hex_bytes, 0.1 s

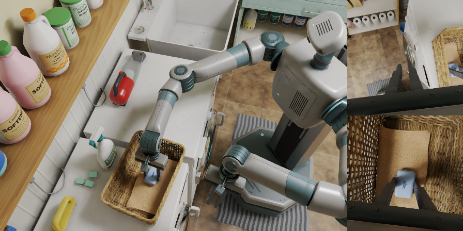R -132 1295 522, -5 99 -13, -92 0 39, 52. L 109 1125 348, -22 95 -21, -92 -13 38, 18. Camera 2183, -3 84 54, 100 3 0

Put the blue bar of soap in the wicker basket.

7F6810800800800800AB5800800800800800800DB0
